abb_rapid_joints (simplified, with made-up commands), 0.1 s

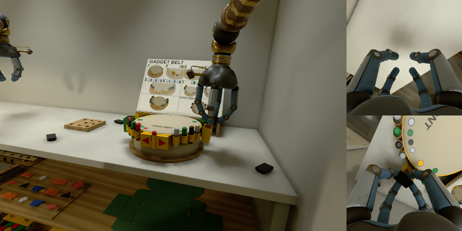R joints 91 70 -112 98 68 -71 23, 504 -578 143, 0 5 -100, 99 -15 0, 48, tips 0 -34 178, 21 0 178, 0 34 178, -25 0 178. L joints 12 27 20 90 -10 -115 56, 641 518 216, 0 0 -100, 0 -100 0, 50, tips 0 35 179, 34 0 178, 0 -35 179, -35 0 179. Torso joints 612. Base. Camera -138 -578 303, 95 21 -25, 23 -97 4
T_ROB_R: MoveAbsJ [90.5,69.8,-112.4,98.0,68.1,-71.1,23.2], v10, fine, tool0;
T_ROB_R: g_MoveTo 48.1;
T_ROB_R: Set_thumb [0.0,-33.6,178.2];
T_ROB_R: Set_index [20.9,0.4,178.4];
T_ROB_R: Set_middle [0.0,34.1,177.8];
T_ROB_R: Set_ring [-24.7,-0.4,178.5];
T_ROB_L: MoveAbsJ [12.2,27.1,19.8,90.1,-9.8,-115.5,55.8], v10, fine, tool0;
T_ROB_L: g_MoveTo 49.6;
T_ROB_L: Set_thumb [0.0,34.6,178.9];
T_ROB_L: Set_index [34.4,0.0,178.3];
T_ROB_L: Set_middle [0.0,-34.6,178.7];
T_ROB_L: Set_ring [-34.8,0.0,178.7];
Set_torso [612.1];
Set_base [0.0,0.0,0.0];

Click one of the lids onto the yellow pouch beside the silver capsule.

T_ROB_R: MoveAbsJ [88.7,69.2,-111.8,97.2,68.2,-70.9,22.0], v150, fine, tool0;
T_ROB_R: g_MoveTo 33.3;
T_ROB_R: Set_thumb [0.0,-20.2,172.1];
T_ROB_R: Set_index [0.3,0.3,166.2];
T_ROB_R: Set_middle [0.0,14.5,169.2];
T_ROB_R: Set_ring [-4.2,-0.5,167.1];
T_ROB_L: MoveAbsJ [12.2,27.1,19.9,90.3,-9.7,-115.6,55.7], v10, fine, tool0;
T_ROB_L: g_MoveTo 49.9;
T_ROB_L: Set_index [34.7,0.0,178.5];
T_ROB_L: Set_middle [0.0,-34.9,178.4];
T_ROB_L: Set_ring [-35.1,0.0,178.5];
Set_base [0.0,-0.1,0.0];
